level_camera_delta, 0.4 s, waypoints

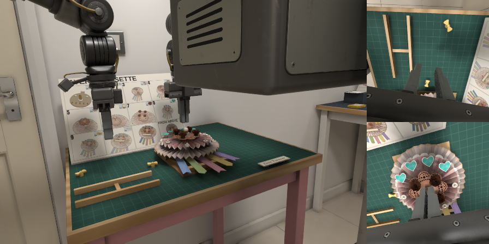R -4 158 731, 0 100 0, 90 0 44, 3. L -205 156 587, 0 100 0, -27 0 96, 26. Base. Camera 279, -1 22 97, 100 5 0

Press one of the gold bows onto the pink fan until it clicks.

R504512484499500500504 L500500501 B500500500
